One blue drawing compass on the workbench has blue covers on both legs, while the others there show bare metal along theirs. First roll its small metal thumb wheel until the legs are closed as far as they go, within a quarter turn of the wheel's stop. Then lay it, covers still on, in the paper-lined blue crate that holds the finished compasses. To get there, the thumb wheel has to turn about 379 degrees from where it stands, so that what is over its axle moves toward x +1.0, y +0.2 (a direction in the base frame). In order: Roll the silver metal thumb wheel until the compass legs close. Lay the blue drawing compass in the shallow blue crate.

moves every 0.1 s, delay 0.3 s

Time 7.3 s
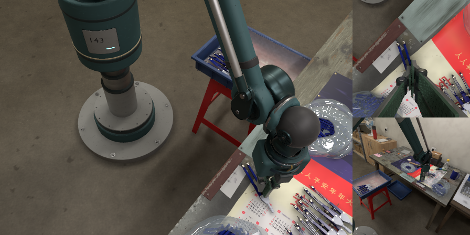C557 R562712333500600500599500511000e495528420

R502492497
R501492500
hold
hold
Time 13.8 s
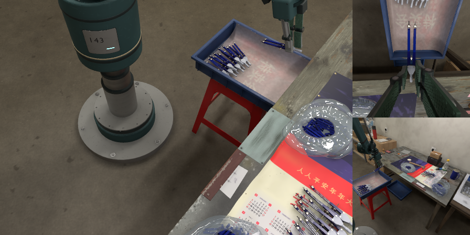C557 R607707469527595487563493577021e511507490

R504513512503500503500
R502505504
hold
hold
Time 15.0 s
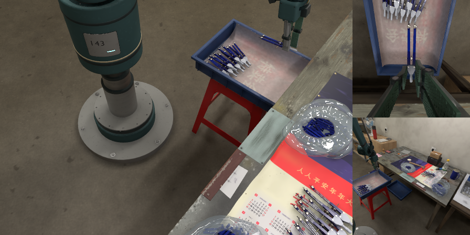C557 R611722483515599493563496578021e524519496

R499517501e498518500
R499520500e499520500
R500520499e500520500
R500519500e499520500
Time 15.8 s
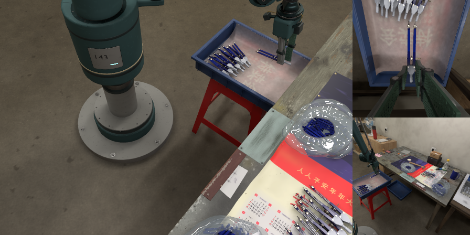C557 R611741483515599493563496578021e524538496

Re498502500
hold
hold
hold
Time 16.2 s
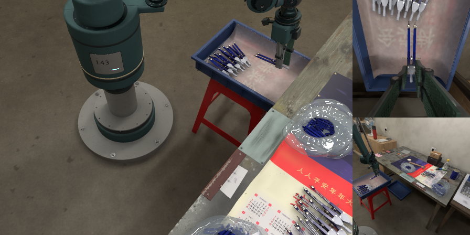C557 R611746483515599493563496578021e523545496

R503512502500500501500
R506523504500500502500
R507530505500500504500
R505531504501500504500
R505532503501499504500
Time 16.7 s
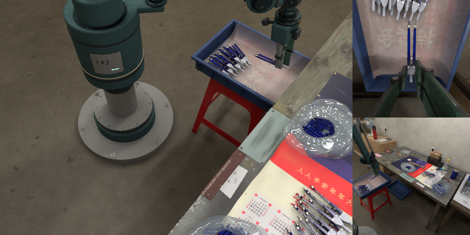C557 R611748484515599493563496578021e525546496

R503529502501499503500
R501524501
R500518500
R500514500
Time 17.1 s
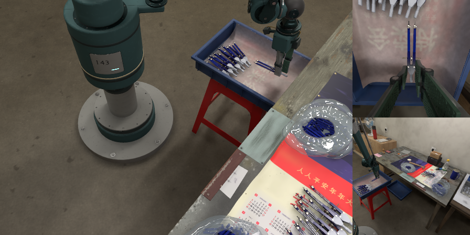C557 R614762486510599493562499578021e536558497

R500511500
R500507500
R501504500
R501502500
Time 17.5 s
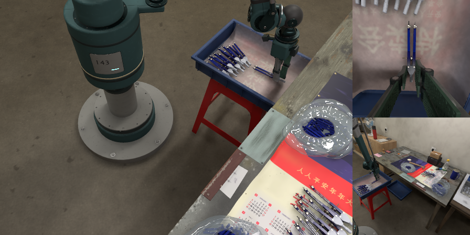C557 R614771486509599493562500578021e543565496

hold
hold
R500502500499501500520
hold
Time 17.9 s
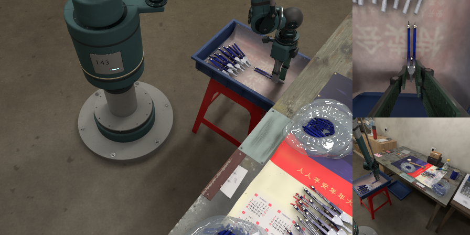C557 R614773486508599494562500578021e544566496

R501502500500500499500
hold
hold
hold
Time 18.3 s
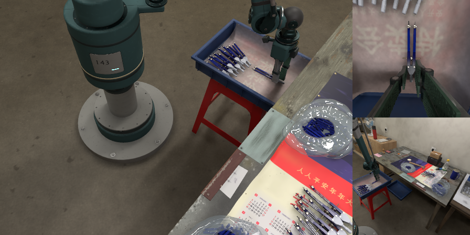C557 R614773486507599493563501578021e544566496

R500495500
R500485500
R500474500
R500465500500500499500
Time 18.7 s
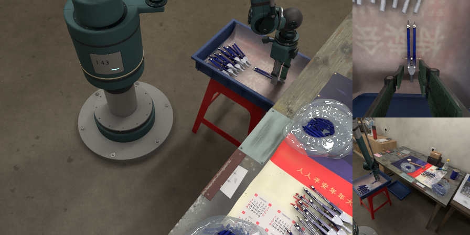C557 R614773486508599494563500578041e544567496

R499461500499500495500
R500461500498500488500
R501465500498500483500
R500470500498500481500
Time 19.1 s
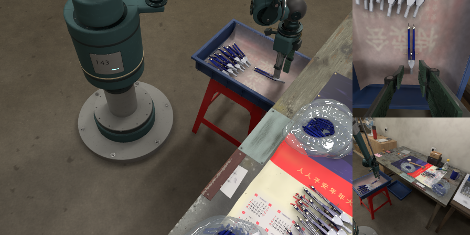C557 R614760486509599493563499578041e537558497

R501474500498500480500
R501475500498500481500
R500475500498500484500
R500473500498499487500
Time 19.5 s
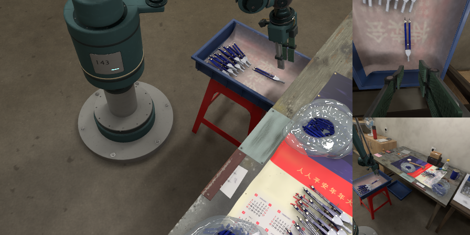C557 R614746486532594491561487578041e524545498

R500479500498499491500
R500491500499500495500
hold
R500500500
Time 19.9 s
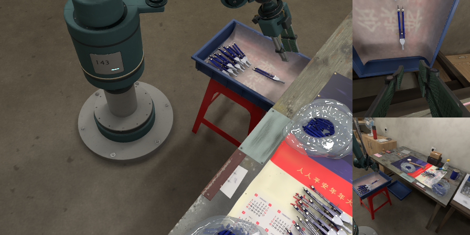C557 R615734486552585489557476579041e515539499

hold
hold
hold
hold
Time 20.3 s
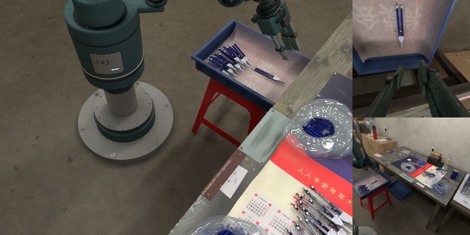C557 R615733486554583488556475579041e514538499

hold
hold
hold
hold
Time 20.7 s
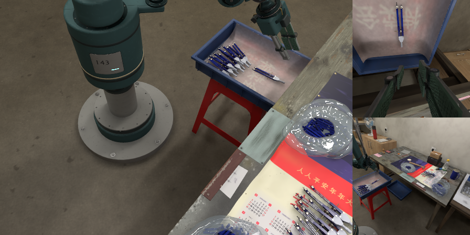C557 R615733486554583488556475579041e514538499

hold
hold
hold
hold
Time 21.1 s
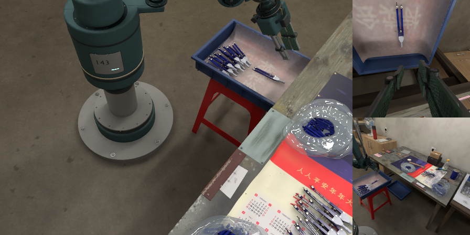C557 R615733486554583488556475579041e514538499

done
